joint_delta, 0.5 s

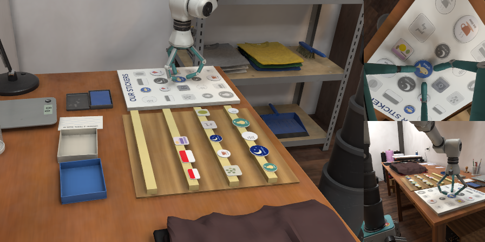R joints 45 76 -77 107 69 -64 -69, 433 -475 7, 0 0 -100, -23 97 0, 46, tips 0 -29 166, 26 15 168, -25 14 166. Torso joints 412. Base. Camera 820 834 636, -26 -83 -50, -96 27 6

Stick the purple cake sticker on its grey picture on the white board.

R536430507567465413624501t500499501i500499500m499501501 B500500500
